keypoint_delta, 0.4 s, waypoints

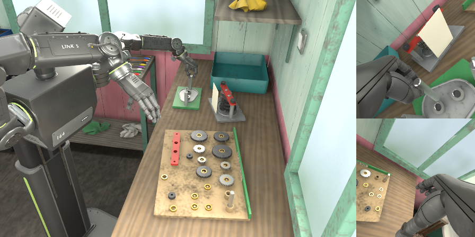R -100 466 700, 0 100 0, 89 0 -46, 81, tips 13 -10 103, 18 89 104, 3 90 105, -11 90 102, -24 88 86. L 76 743 1465, 0 100 -1, -99 0 15, 3, tips 12 -31 104, 16 -52 106, 5 -40 104, -8 -36 47, -19 -35 42. Base. Camera 883, 0 57 82, 100 0 0

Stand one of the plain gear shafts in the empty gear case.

R500500500 L497506524503500502495500503t503482493i500519493m500499500r500500500l500500500 B500500500
